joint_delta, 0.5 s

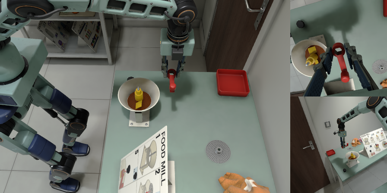R joints 21 48 42 74 -25 70 -77, 615 60 210, -3 10 -99, 99 13 -2, 32. Torso joints 382. Camera 614 -530 888, -9 57 -82, 99 14 -2

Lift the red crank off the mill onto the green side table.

R454639479410458445490469
